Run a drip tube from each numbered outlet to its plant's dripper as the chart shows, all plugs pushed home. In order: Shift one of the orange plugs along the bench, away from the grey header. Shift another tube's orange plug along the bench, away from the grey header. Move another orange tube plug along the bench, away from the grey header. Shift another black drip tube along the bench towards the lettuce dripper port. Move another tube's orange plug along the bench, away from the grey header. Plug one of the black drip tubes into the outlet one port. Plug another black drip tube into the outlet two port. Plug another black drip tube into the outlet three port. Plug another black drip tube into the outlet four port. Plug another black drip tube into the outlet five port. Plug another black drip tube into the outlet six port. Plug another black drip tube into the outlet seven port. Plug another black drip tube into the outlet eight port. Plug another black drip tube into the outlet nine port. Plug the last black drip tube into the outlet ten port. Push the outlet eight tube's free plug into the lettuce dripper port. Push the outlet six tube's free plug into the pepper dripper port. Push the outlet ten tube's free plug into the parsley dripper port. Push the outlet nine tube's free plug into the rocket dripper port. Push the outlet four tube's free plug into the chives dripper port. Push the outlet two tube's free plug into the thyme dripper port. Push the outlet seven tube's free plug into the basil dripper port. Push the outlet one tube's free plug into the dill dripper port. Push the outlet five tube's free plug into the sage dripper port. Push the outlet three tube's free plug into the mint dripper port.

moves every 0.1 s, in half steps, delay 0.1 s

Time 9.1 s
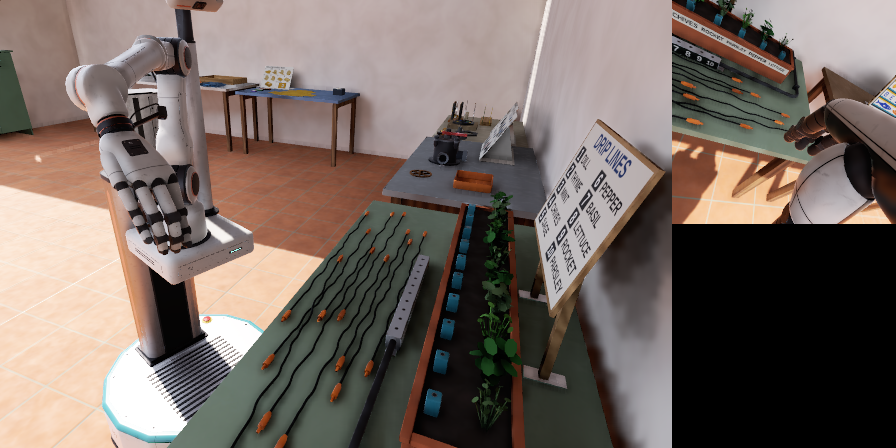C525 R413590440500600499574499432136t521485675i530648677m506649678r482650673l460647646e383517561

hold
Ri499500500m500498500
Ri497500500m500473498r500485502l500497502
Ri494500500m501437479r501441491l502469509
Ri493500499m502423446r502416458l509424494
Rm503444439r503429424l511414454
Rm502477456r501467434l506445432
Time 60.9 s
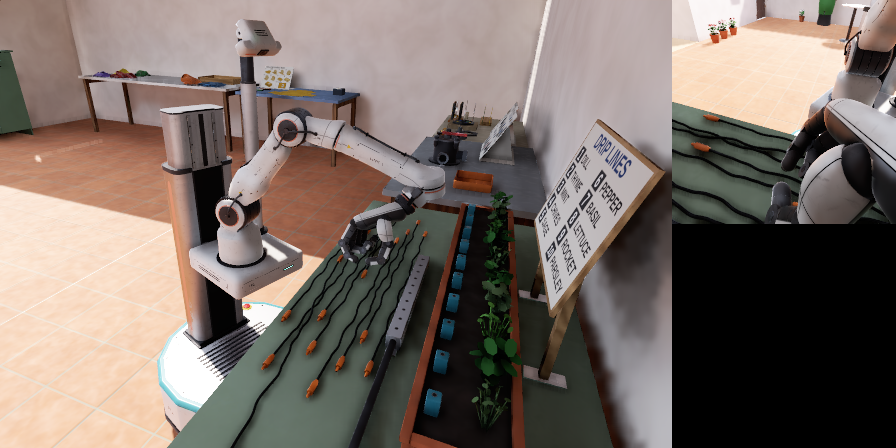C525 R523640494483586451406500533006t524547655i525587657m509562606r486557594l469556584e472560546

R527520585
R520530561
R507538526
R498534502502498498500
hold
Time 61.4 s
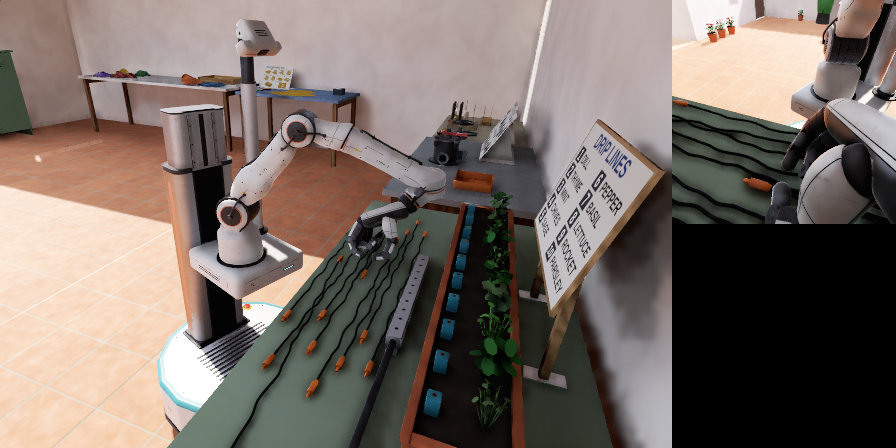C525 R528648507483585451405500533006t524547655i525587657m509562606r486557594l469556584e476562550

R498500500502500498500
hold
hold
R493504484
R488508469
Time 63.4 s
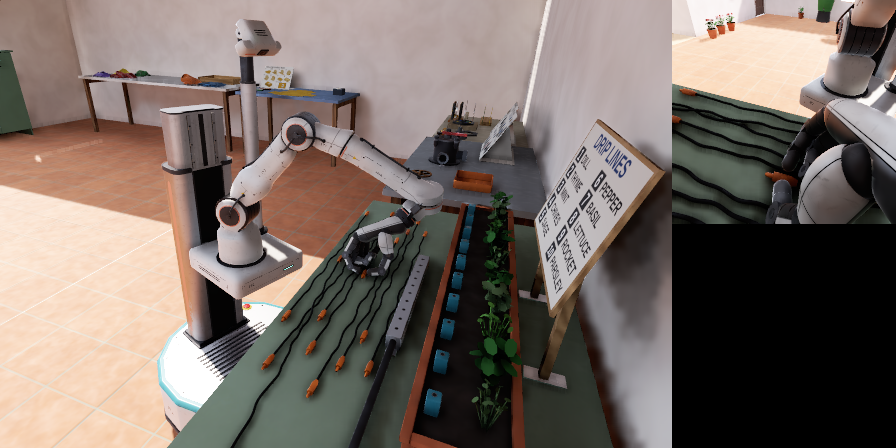C525 R525655499483586452406500533001t524552654i525587656m509562606r486557594l469556584e476563546

Rt500503500
hold
Rt500503500
Rt500503500
Rt500503500
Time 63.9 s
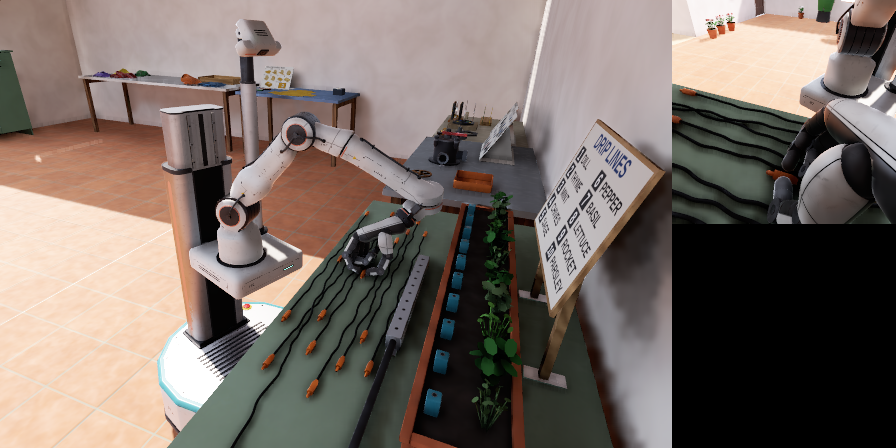C525 R525655499483586452406500533000t524555655i525587656m509562606r486557594l469556584e477563546

Rt500503500
Rt500503500
Rt500503500
Rt500499500
Rt500501499i500498500m500500499r500500499
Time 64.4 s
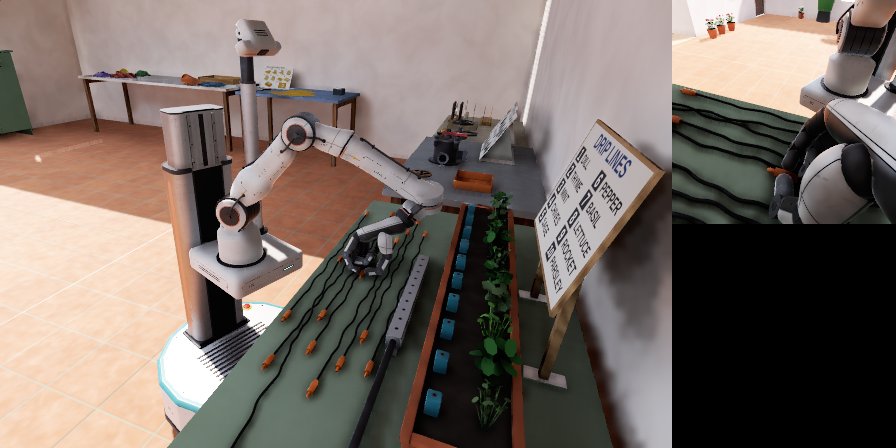C525 R525655499483586452406500533000t524559655i525587656m509562606r486557594l469556584e477563546

R500500500t500502498i500497500m500500496r500501497l501500497
R500492500m500499495r500500496l501501496
R497482495m500500495r500500496
R493476484t501503498i501497498m500500496r500501496l500501497
R489474475t501504498i501496498m500500496r500501496l500501497
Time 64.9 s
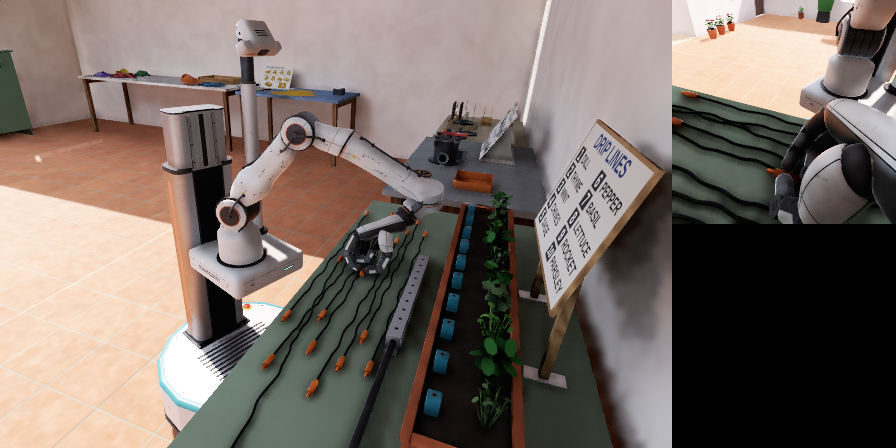C525 R525652498483586452406500533000t524559654i525586656m509562600r486557589l470556581e476563546

R487476473500500500500t501505498m500500496l500501497
R488482477i500495498m500500496r500501497l501501497
R494490489t501506497m500501497r500501497
Ri501494498m500501497r500501497l500501497
Rt501507496i501493497m500501497r499501497
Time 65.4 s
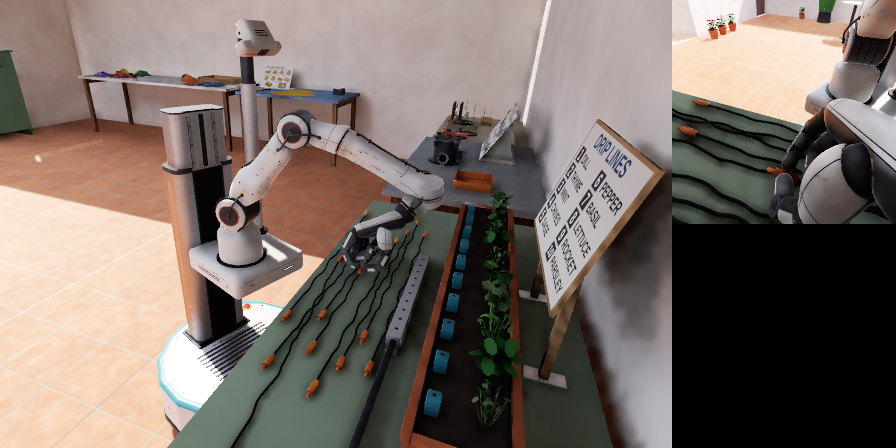C525 R523648493483586452406500533000t524559654i525586656m509562594r486558584l470558576e474561545

hold
Rt501508496i501492497m500501497r499501498l500500498
Rr500502498
R495498495
R488498479
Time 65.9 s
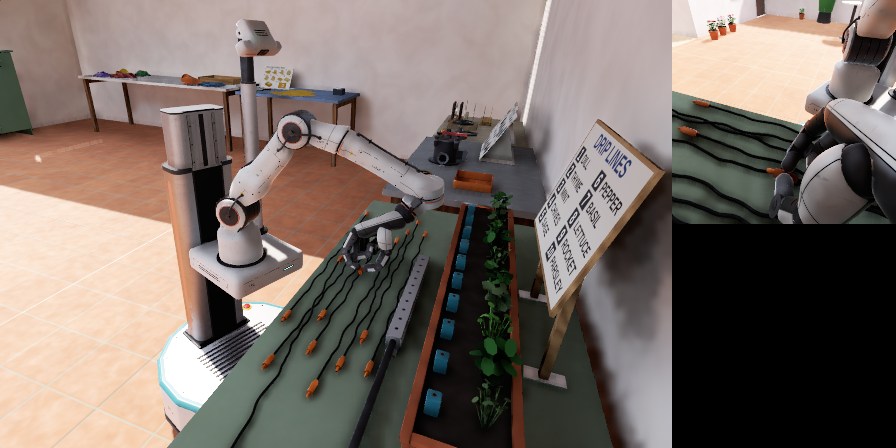C525 R523648493483586452406500533000t524559654i525585656m509564590r486560581l469559573e474561545

R482498458500502500500
R476500440
R471500431
R471500424500502500500
R471498423
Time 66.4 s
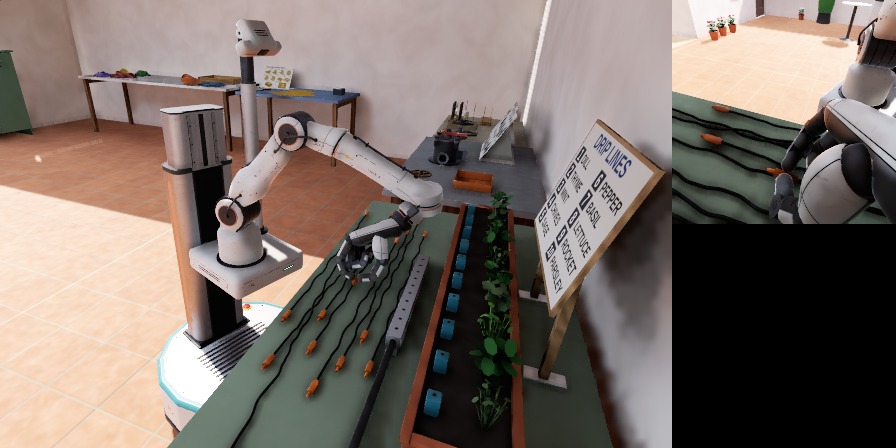C525 R518648479482586453406500534000t524559654i525585656m509564590r486561580l469559573e472562540

R470500420500502500500
R469500422t501505498i501496498m500500499r500501499l501501499
R475502434t501505498
R477506444498502500500t500496502i500498502m500498516r500496514l501497512
R483512462
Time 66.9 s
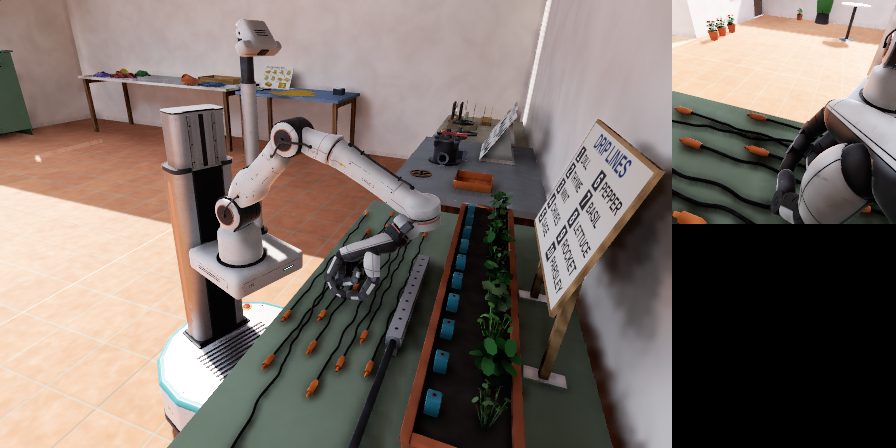C525 R510649457481587454407499537000t525563653i526581655m509563592r486560582l469558574e472565530

R489518473i500497502
R494514489t500499501i500495500r500500503
R496504497i500495500
Rt500501499i500498498
R498494502500500500500t501503499i501497498m500500499r500500499l501500499
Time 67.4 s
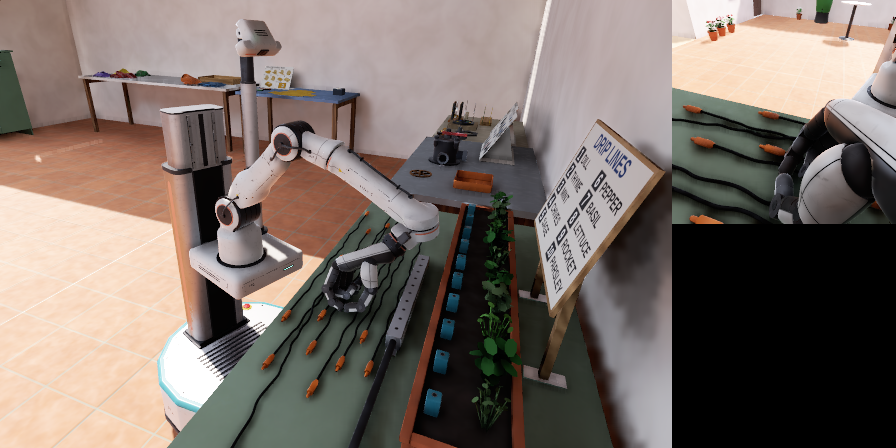C525 R509652453481586453407500537000t524559655i526577658m509562605r486557594l469556584e472566528

R498478502t500499499i500501498
R501458504500498500500t500490501i499507500m499500500l501500500
R506452520502490498500t500485502i499511500m500500501r500500501
R514458542504480499500t500488501i499510501
R523468568504466499500l500500501
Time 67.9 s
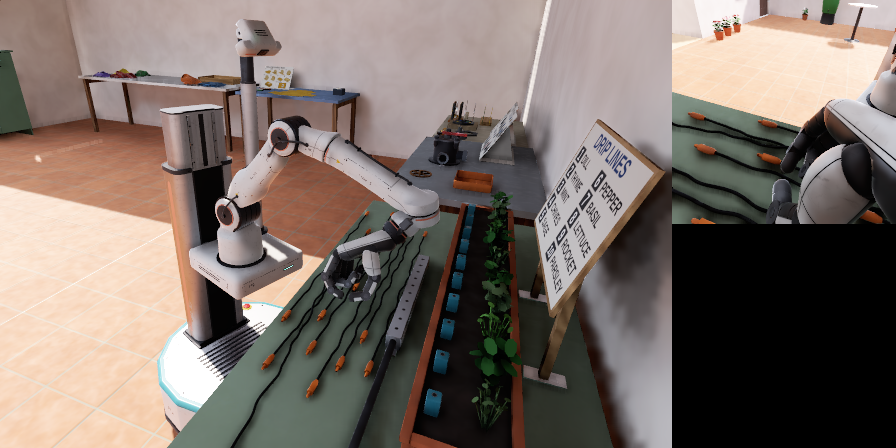C525 R510644456484587453405500532004t525548656i526585656m509562605r486557594l470556584e470563531

R529476586506456499500t500498499
R533478597508452500500
R535476597510452500500
R535476597510452500500
R533476595510452500500
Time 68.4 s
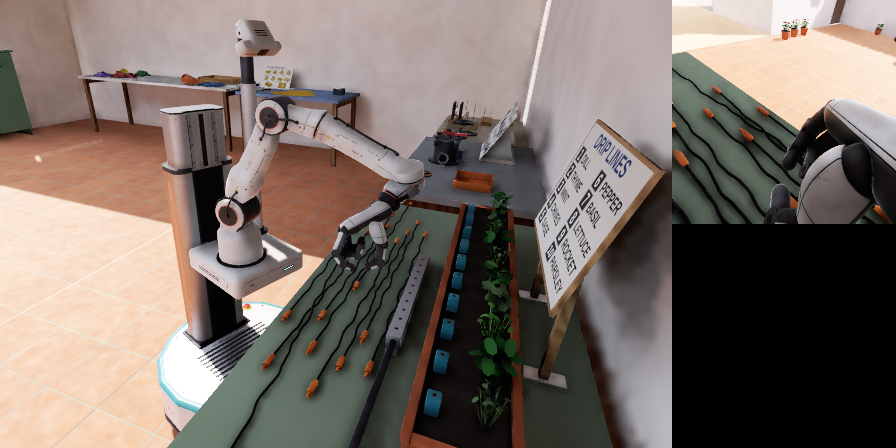C525 R521637483506590457401499485009t524544655i525589657m509562606r486557594l470556585e456551550

R535476597510450502500
R535478597510450502500
R533480595509450504500
R534482593507450504500
R537484596507450504500
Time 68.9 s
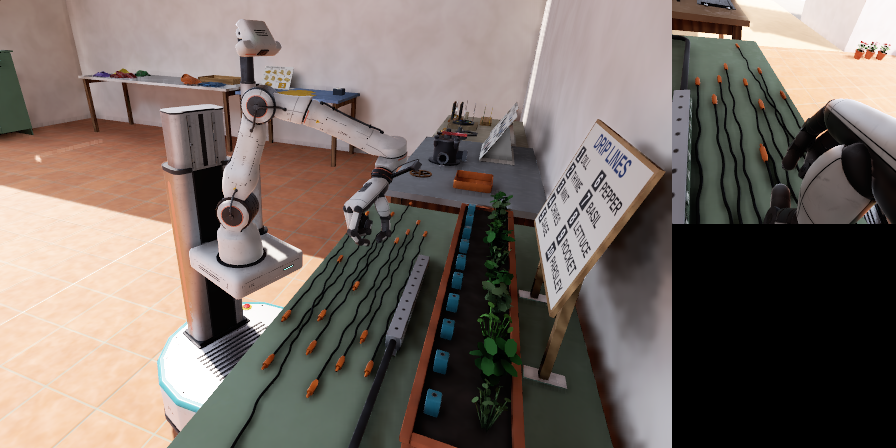C525 R531632508519593469417499444009t524544655i525589657m509562606r486557594l470556585e446547558

R536486593507452504500
R537488596507450504500
R537490596505448503500
R539494598506448501500
R538498594504448501500
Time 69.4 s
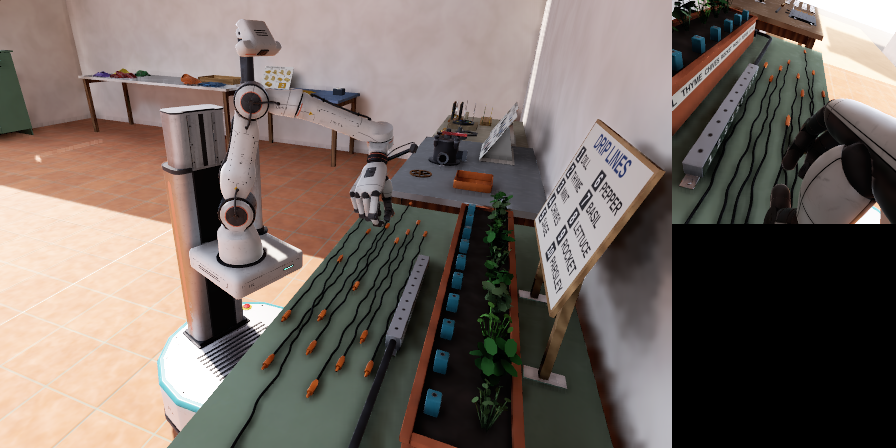C525 R542629536526595484452498412009t524544655i525589657m509562606r486557594l470556585e439545562

R538500594504448501500
R537500596504448501500
R539504596504448499500
R539508596502448498500
R539510596502448498500
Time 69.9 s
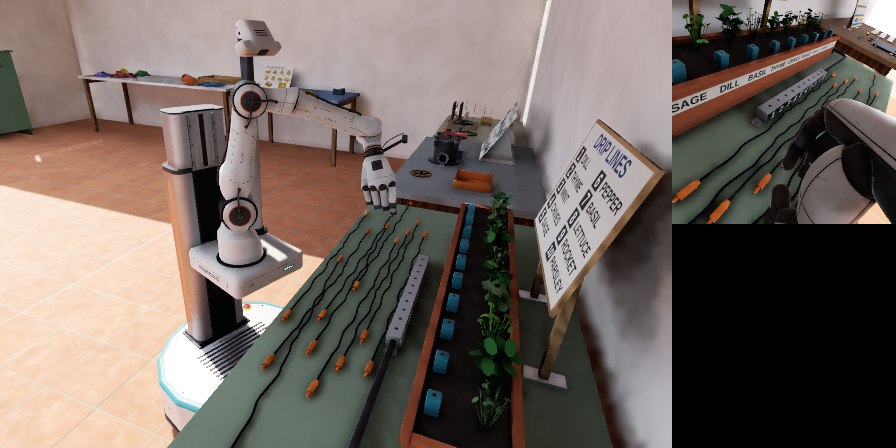C525 R553631563528596499499499400009t524544655i525589657m509562606r486557594l470556585e436544565

R539514596505448497500
R542516594505448497500
R540518592505450497500
R542518594505448495500
R540518592505450495500
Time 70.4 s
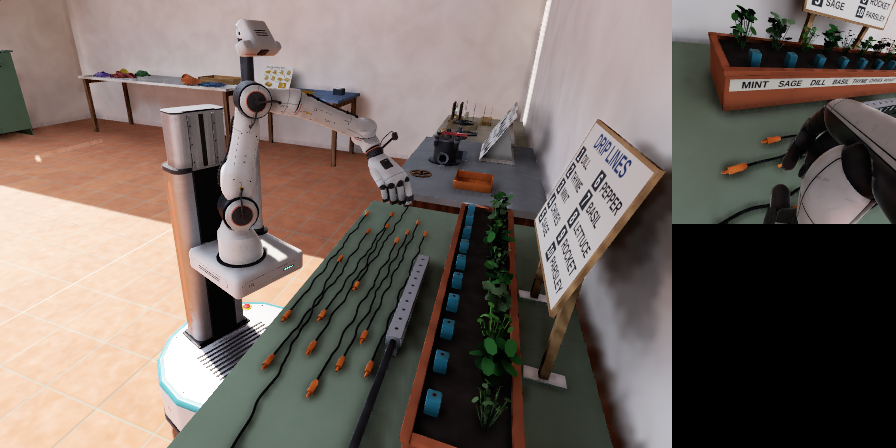C525 R564635591526596513546499411009t524544655i525589657m509562606r486557594l470556585e438545567

R540518594505448495500
R542520594505448497500
R544520595507448497500
R542520592507452497500
R539522586507454495500
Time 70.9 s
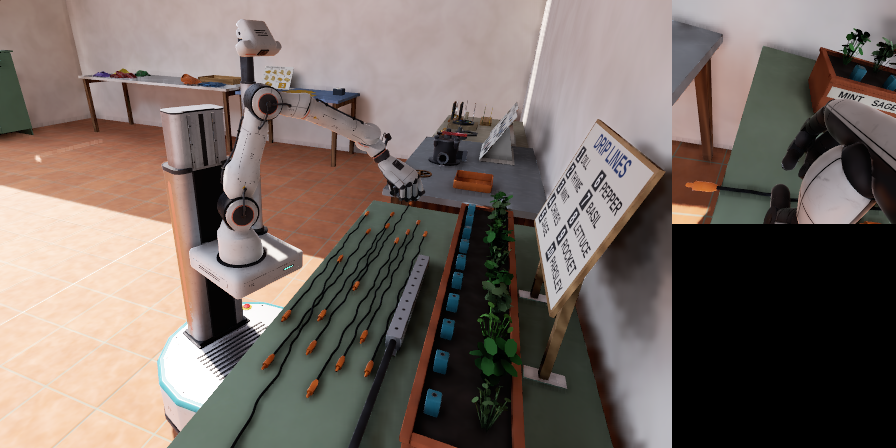C525 R574641618517595525582500443009t524544655i525589657m509562606r486557594l470556585e445547572

R534528574507460495500
R522534543505478497500
R511534517
R504520503505500497500
R500508498
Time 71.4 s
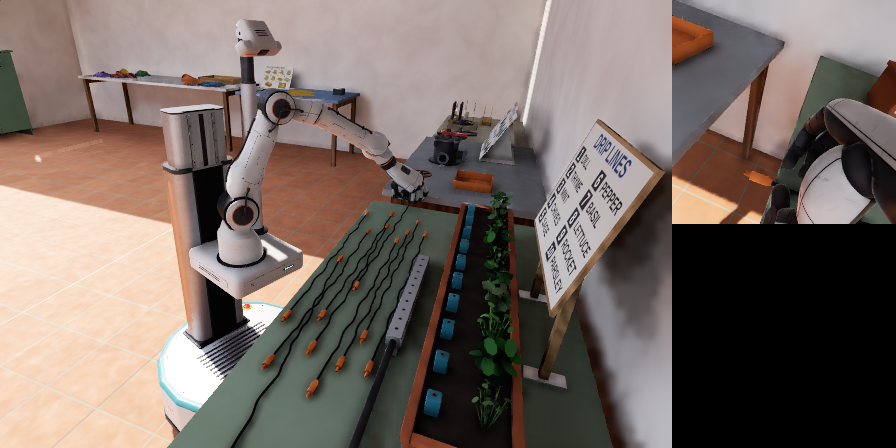C525 R580650633512594531593500464009t524544655i525589657m509562606r486557594l470556585e454551577

hold
hold
hold
R500500500
R506504509
R512510523
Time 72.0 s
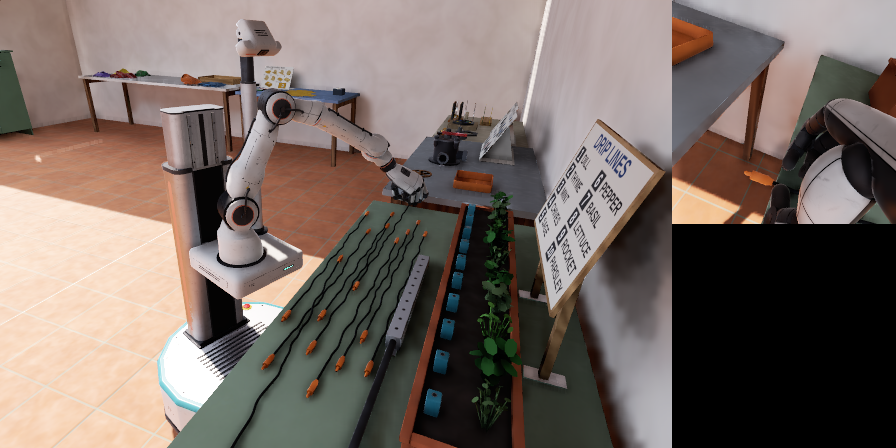C525 R580650633513594532593500463009t524544655i525589657m509562606r486557594l470556585e454551577

R513514527
R513516527
R509516516
R504516509
R502516502
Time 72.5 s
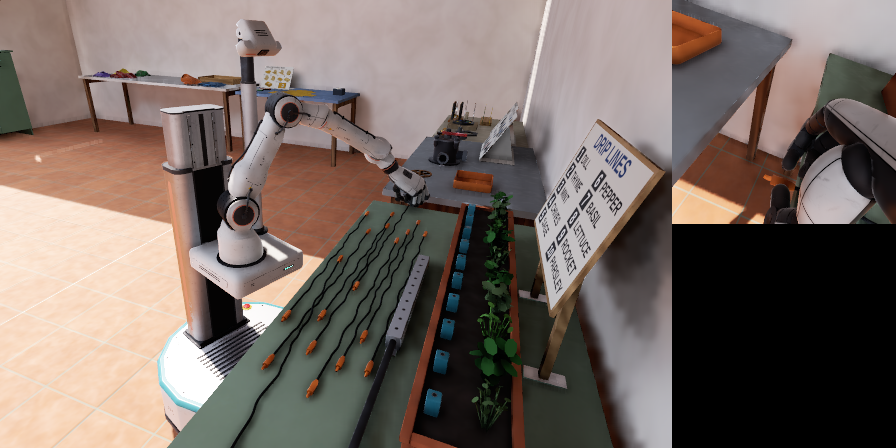C525 R584655639512594532593500463009t524544655i525589657m509562606r486557594l470556585e460554581

R498516500
hold
R498500500
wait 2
Rt500506500i500495500
hold
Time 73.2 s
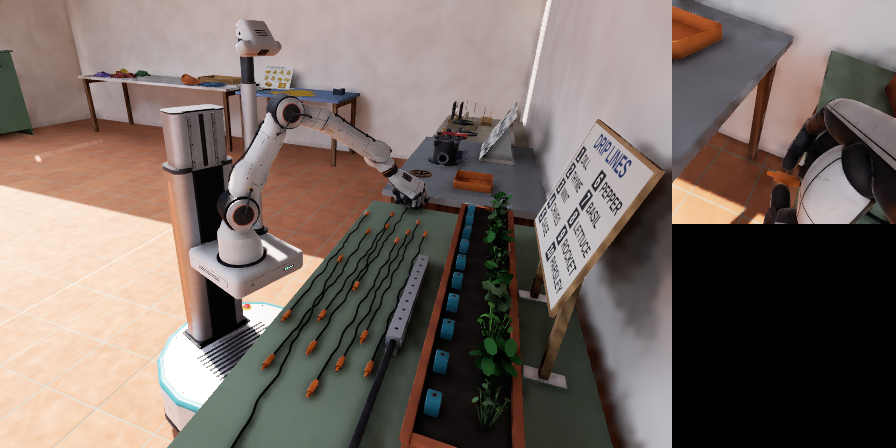C525 R584657639513594532593500463009t524544655i525589657m509562606r486557594l470556585e461555581

Ri500495500
Rt500503500i501494500
hold
Rt500502500i501494500
Rt500501498i500498498m500500499r500500499l500500499
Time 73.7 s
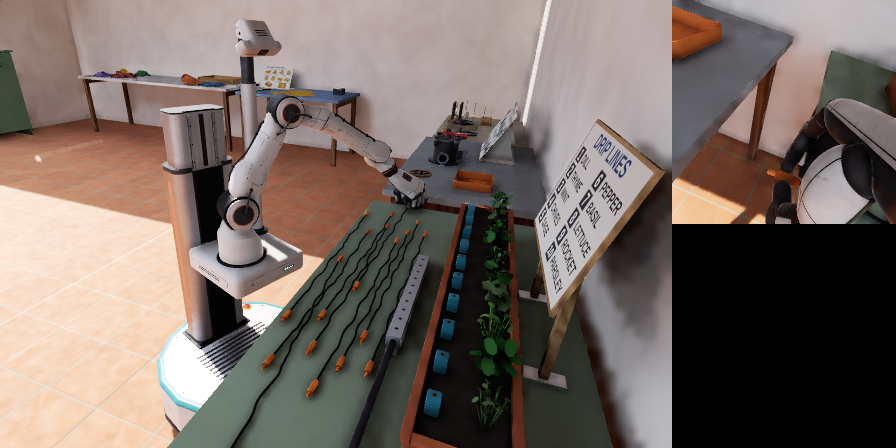C525 R584657639513594532593500463000t524551655i526582658m509562605r486557594l470556585e461555581

Rt501505497i501494496m500500496r500500496l500500497
Rt501510495i501491494m500499495l501500496
Rm500500495r500500496l501501496
R498494500t501511495i502490495m500500495r500500496l501501496
R498488500t502510496m500500495r500500496
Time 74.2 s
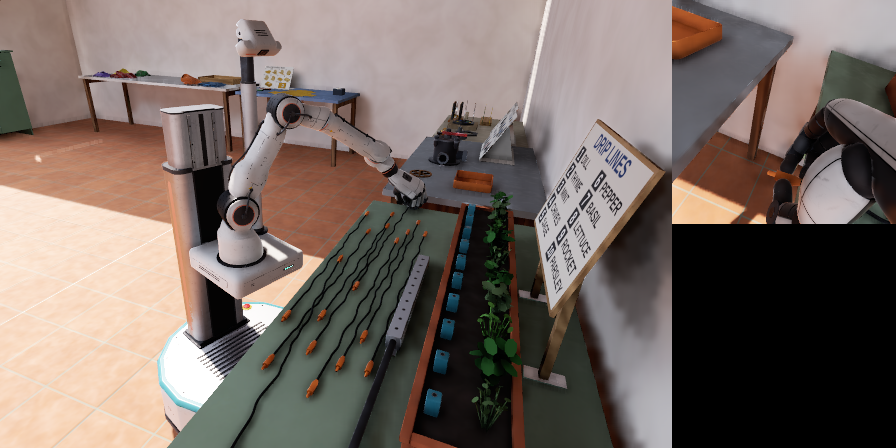C525 R584657639513594532593500463000t524552654i526580656m509561601r486557590l470556581e461555581

R499482496504500499500m500500496r500501496l500501497
R497484487509500498500m500500496r500501496l500501497
R490490478511500496500m500500496r500501496l500501497
R484492468511500496500m500500496r500501496l500501497
R481494461509500498500
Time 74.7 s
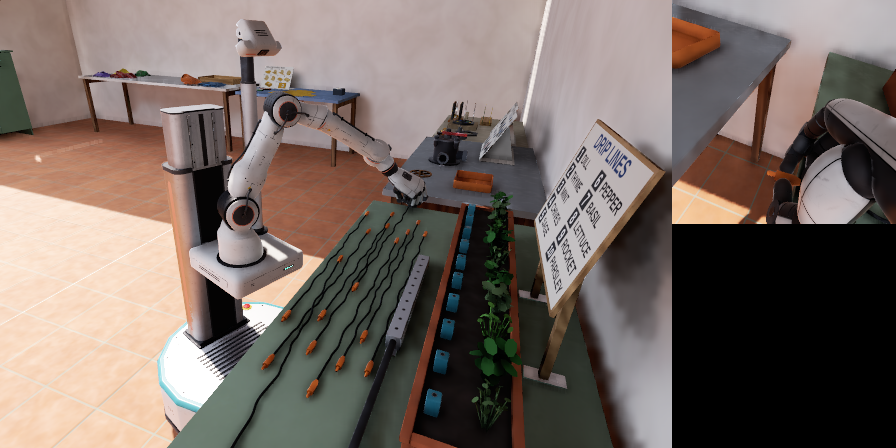C525 R583654637514592537593500463000t524552654i526579656m509562593r486558584l470558576e458553579

R480496457m500501497r499501497l500501497
R479498455502500498500
R480498459m500502498r499502498
R486500470
R493500486
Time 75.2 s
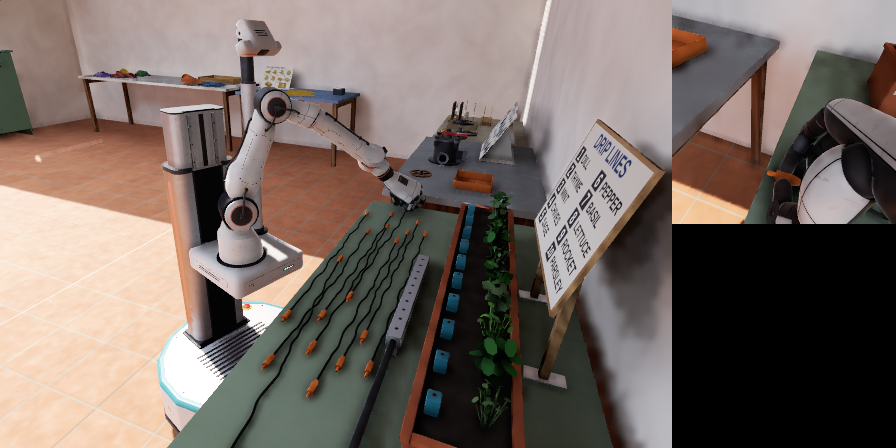C525 R578653626516590541593500463000t524552654i526579656m509563589r486559580l469559572e451549572

hold
hold
R492498478
R486498458
R484498450
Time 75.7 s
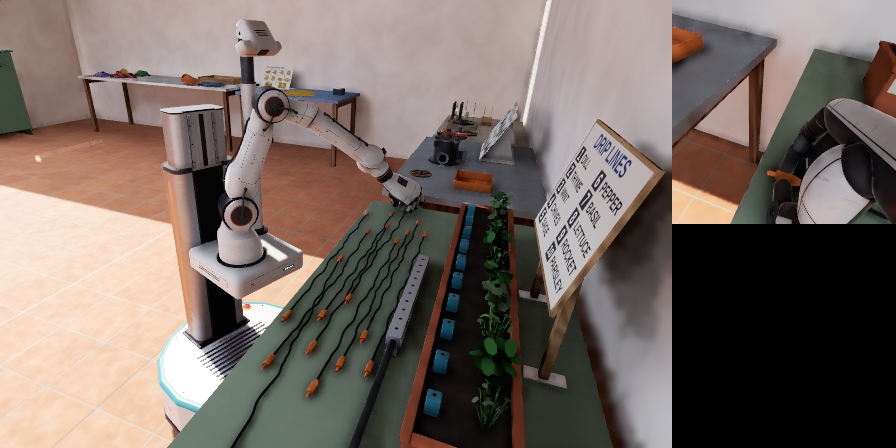C525 R577654623516590540593500463000t524552654i526579656m509564589r486560579l469559572e450548571

R484498450
R483502456
R487504467
R492504480
R497500493
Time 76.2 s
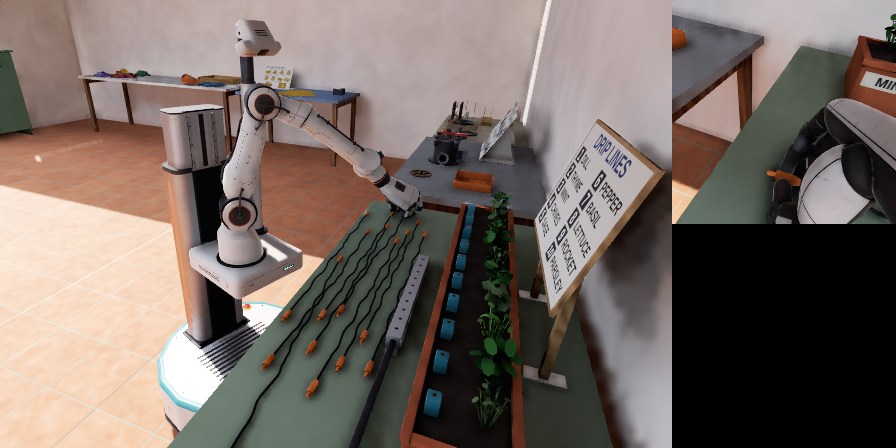C525 R573654611516590541593500463000t525552654i526579656m509564589r486560579l469559572e445547567

hold
hold
hold
Rt501506497i501494497
Rt500501500i500499500
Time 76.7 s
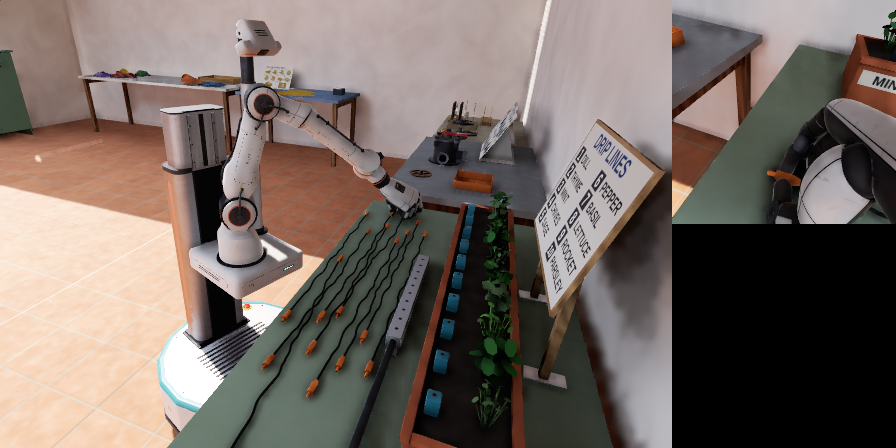C525 R573655610516590541593500463000t525552654i526579656m509564589r486560579l469559572e445546567

Rt500499500i500501500
Rt500498500i500501500
Ri500502499
Rt500498500i500502500
Rt500498500i500502500
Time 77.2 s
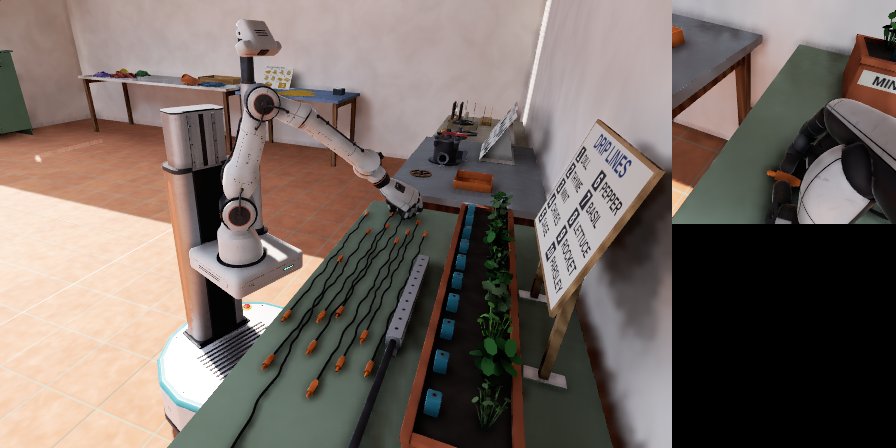C525 R573655610516590540593500463002t524549654i526582656m509564589r486560579l469559572e445546567

hold
hold
Rr501500500l499500500
R498490498
R498472500
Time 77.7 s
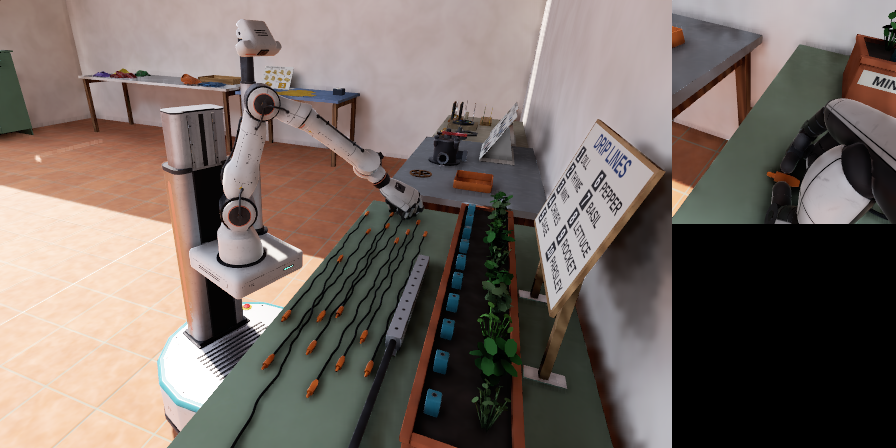C525 R573655610516590540593500463005t524548654i526583657m509564589r486560579l469559572e445546567

R495456497500504500500i499502500m500499505r500499502l500500502
R488456487500512502500t500501500m500499508r499499505l502497507
R480464477498524502500m500499508r499499505l501498505
R472476468495536503500m499500509r499498509l502498507
R465482460493546503500m500500503r500499507l500500504
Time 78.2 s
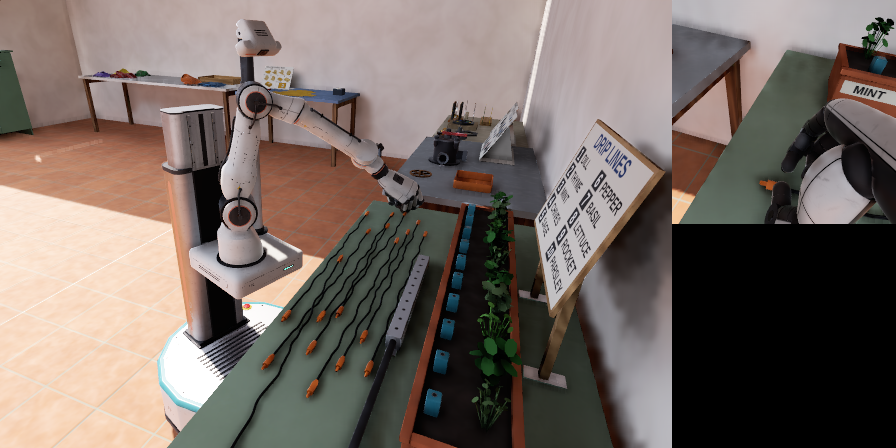C525 R570645607520590538587501451005t524548654i525586657m509562597r486559585l469557578e436545565

R464486456493552505500m500500503r500499506l500501504
R462484455493552505500m500500503r500500503l500500502
R460484455495554505500r500500503l501500502
R460486455494554507500m500500503
R463486453494554507500m500500503l501499501
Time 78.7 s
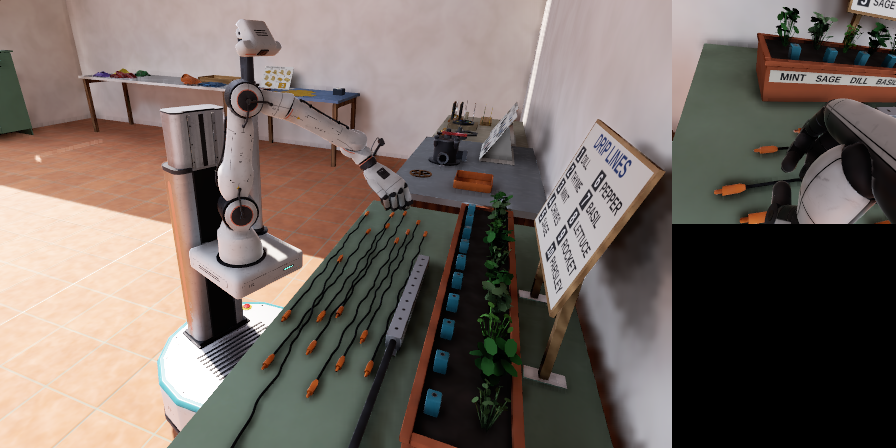C525 R561641595531592523559501419004t524548654i525586657m509562602r486557592l469557583e432544565

R462488455496552507500
R463490453496554507500l500499501
R463490453496554507500
R462492455499554506500
R463494453499554506500
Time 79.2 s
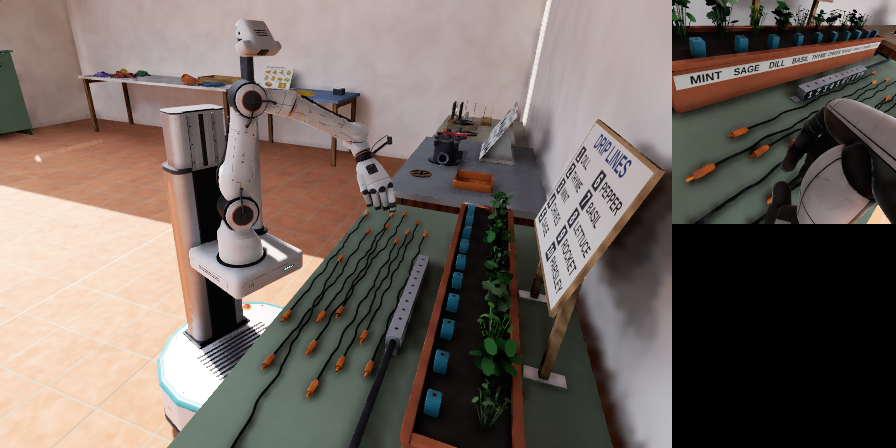C525 R551637581533594503507501400004t524548654i525586657m509562605r486557594l469556584e436545567

R463496453499554504500l501500500
R463496453500556502500
R463500453498554502500
R463500453498554502500
R465502454496554499500
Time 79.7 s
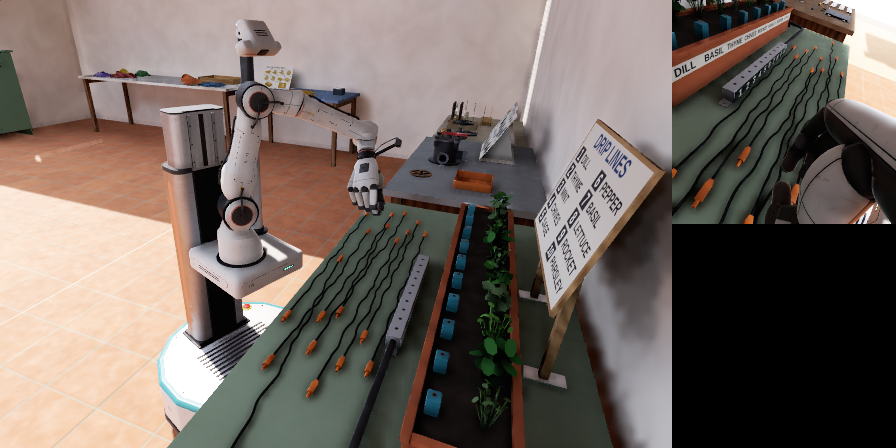C525 R541636569530595489463501407004t524548654i525586657m509562605r486557594l470556584e440545568

R463504453496556497500
R465506454496554497500
R465506454494554499500
R463508453492554498500
R465510454493554496500
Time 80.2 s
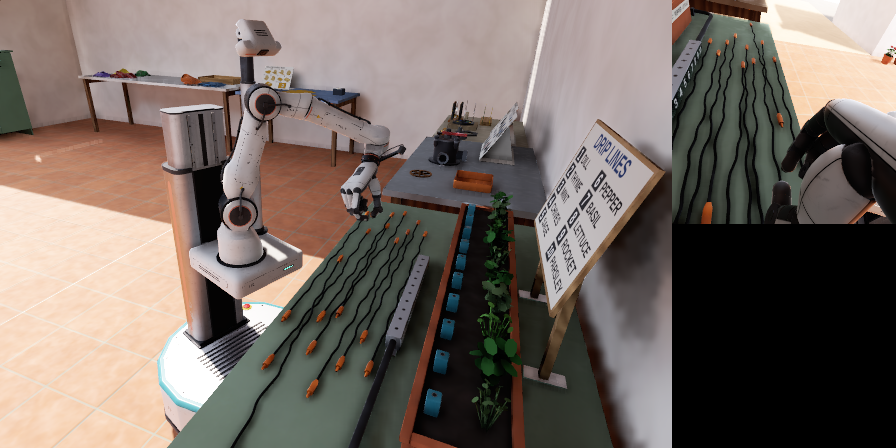C525 R531637556523593473422501437004t524548654i525586657m509562605r486557594l470556584e446547568

R465510452491554496500
R465510452490552498500
R465512454490552500500
R467510454492552500500
R465510452492554500500
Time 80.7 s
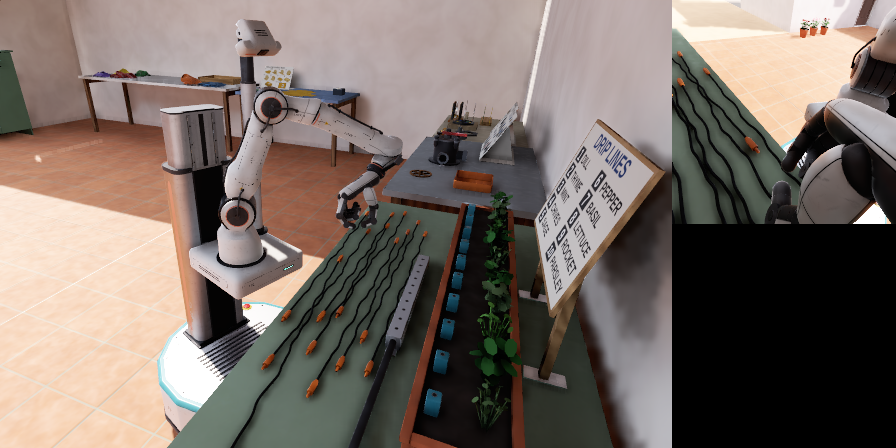C525 R522640542509590457402501482004t524548654i525586657m509562605r486557594l470556584e452549565

R465510452489552502500
R466516456489548502500
R473522462493540503500
R483532474496522501500
R493534486
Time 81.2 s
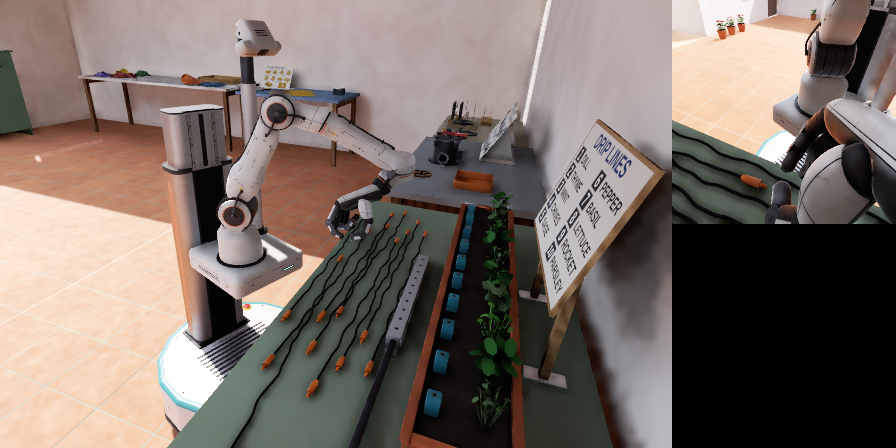C525 R512645529485586451405500530004t524548654i525586657m509562605r486557594l470556584e461552559

R496520497
hold
hold
hold
R493502484
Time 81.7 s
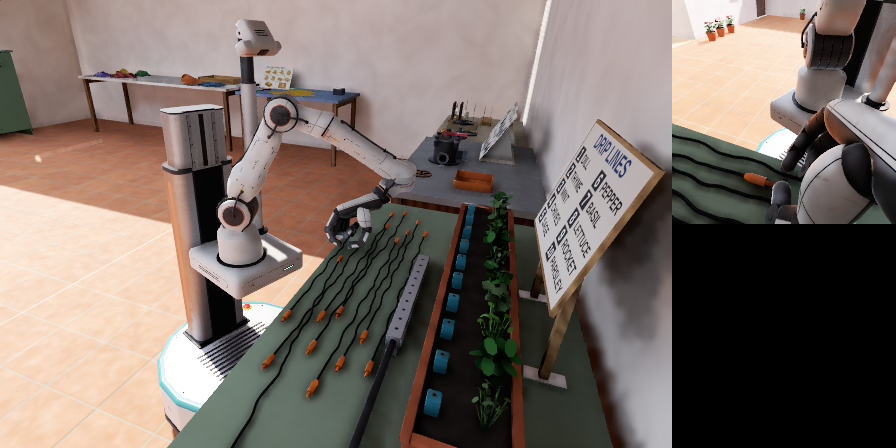C525 R511649528484585451405500531004t524548654i525586657m509562605r486557594l470556584e461552558

R488504471
R485506464502500500500
R487506467
R488510469
R488510477
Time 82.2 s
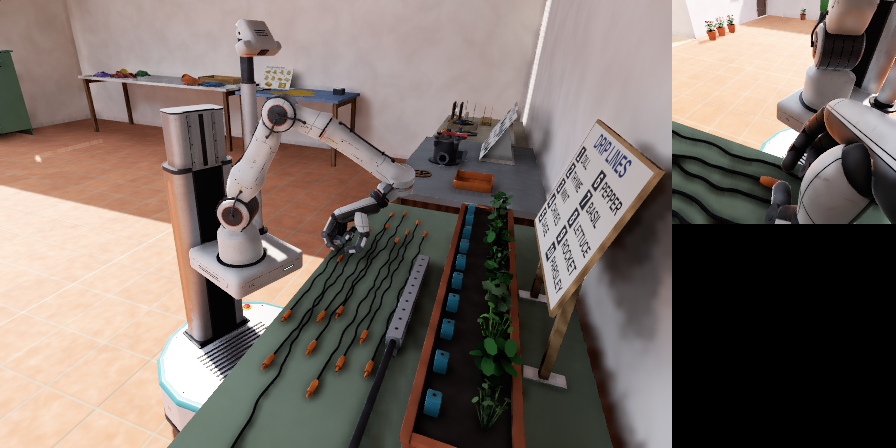C525 R509650521484586451405500531004t524548654i525586657m509562605r486557594l470556584e460552556

R493512486
R497512495
R498514500
R498512500
R496506499
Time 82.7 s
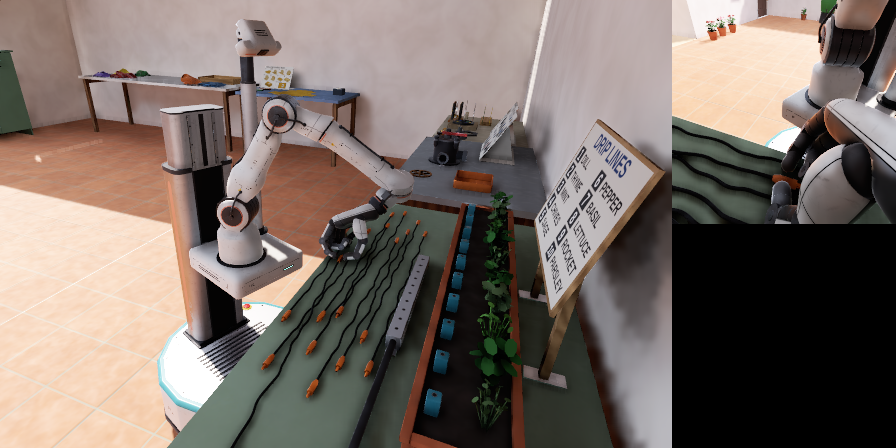C525 R508654518484586451405500531004t524548654i525586657m509562605r486557594l470556584e461553555

Rt499499501
hold
Rt499499502
hold
Rt499503501i500496500
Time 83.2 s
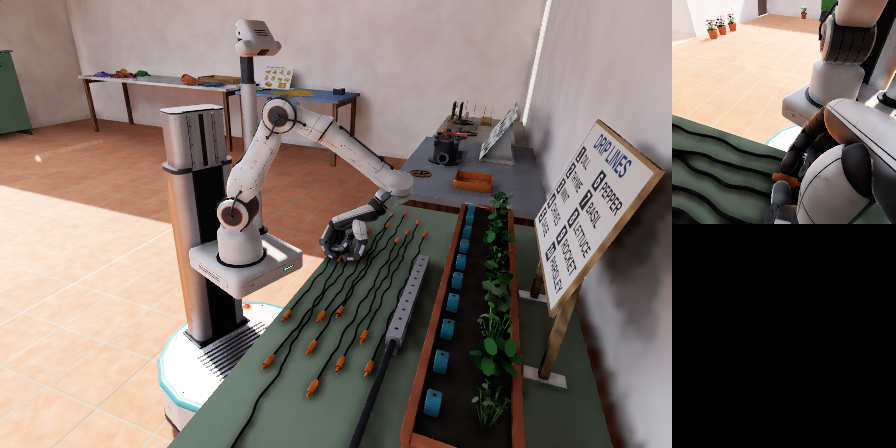C525 R508655518484586451405500531005t525548654i525586657m509562605r486557594l470556584e461552555

Rt499504501i500495500
Rt499500500i500495500
Ri501495500
Ri501495500
Ri501494500
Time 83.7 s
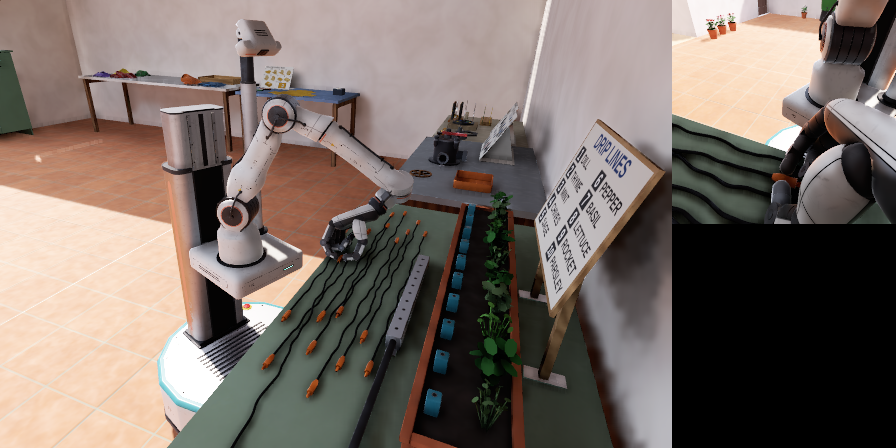C525 R508655518485586451405500531001t525548654i526580657m509562605r486557594l470556584e461552555

Ri500494500
Ri500495499
Rt499502501i500498499
Rt500506499i501495497m500500498r500500498l500500498
Rt501509497i502492495m500499495r500500496l501500496
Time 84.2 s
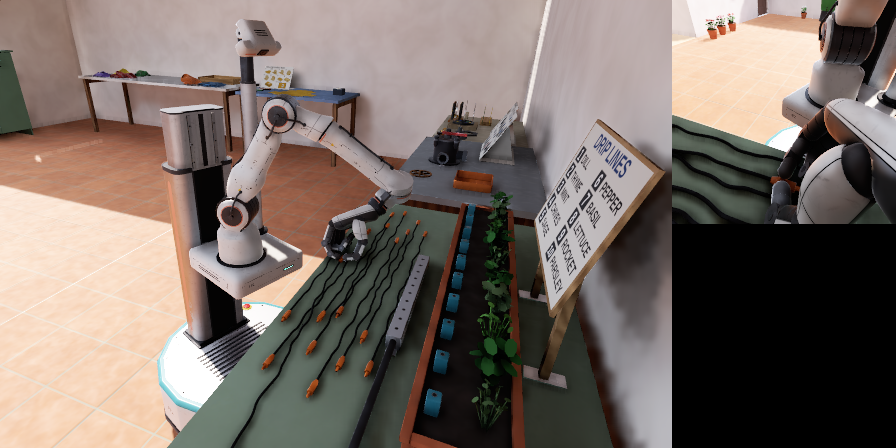C525 R507655518484586451405500531000t525548654i526575657m509562605r486557594l470556584e461552555

Rt501511496i502490494r500500496
R496502497m500500495r500500496l501501496
R496494497m500500495r500500496l501501496
R500484502r500500496
R505476515500502500500i502491495m500500496r500501496l500501497
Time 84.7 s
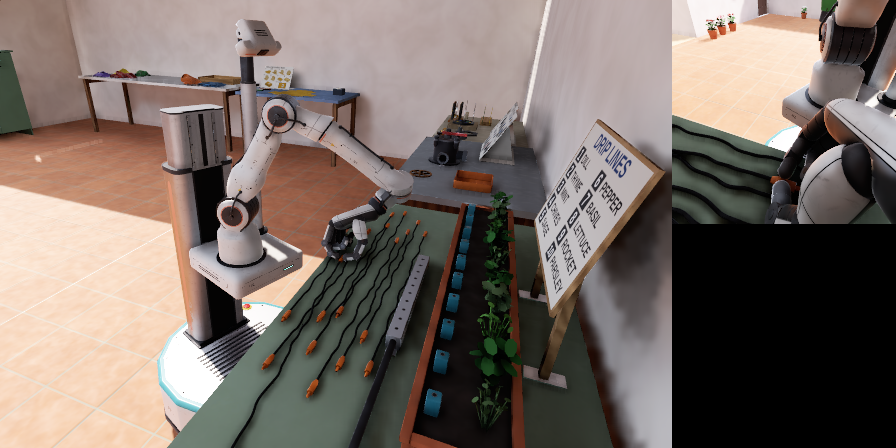C525 R508654518484586451405500531000t525549655i526575657m509562598r486557588l470557579e461552555

R510472531t500507497i501493496m500500496r500501496l500501497
R514478540t500506498i501495497m500500496r500501496l500501497
R518488551500502500500i501494497m500501496r499501496l500501497
R525494566t501507497i501493496
R529498576500502500500t501506498i501494497m500502498r499502498l500501498
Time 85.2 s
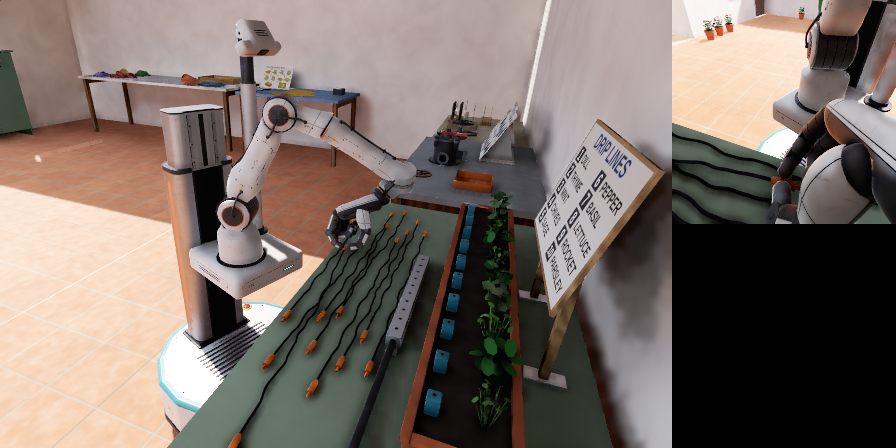C525 R511649527484586452405500532000t524549655i526575657m510562592r486558582l470558574e461552558

R532500582i501495497m500502498l500501499
R532500582500504500500i501494497r500502499
R532500582t501507497i501493496r500502499
R532500584502502498500t501508497i501492496
R532500584502502498500t502509496i502491495
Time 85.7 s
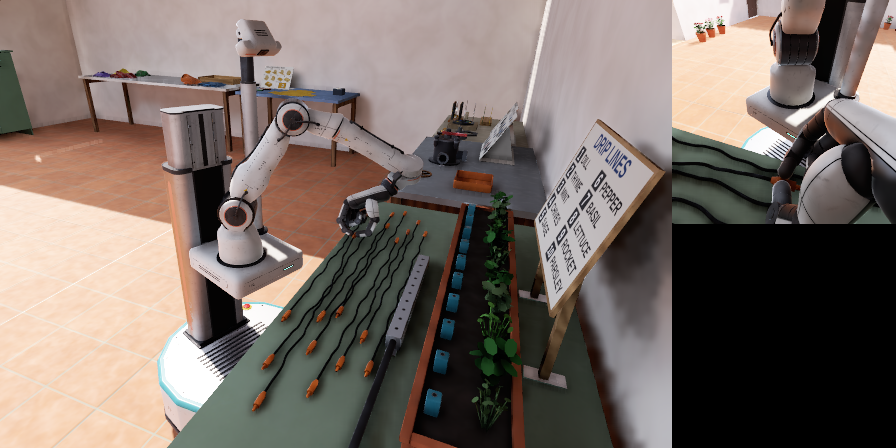C525 R520648549482585451406500534000t524549655i526575657m510564589r486560580l469560572e469557565

R530500582t502510496
R528502573500502498500
R524506560t501510495
R517514544502502498500
R512520531
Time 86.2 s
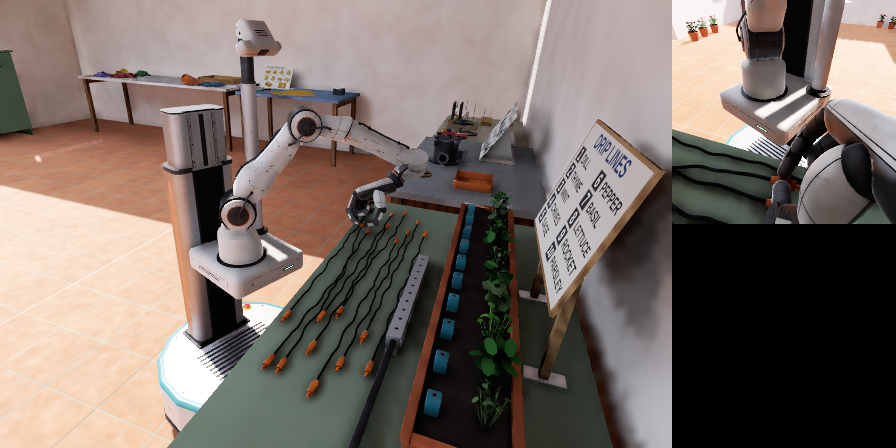C525 R528649570481585451407500536000t524549655i527575657m510564589r486561579l469560572e477563572

R508522520
R505520515
R502512509
hold
hold
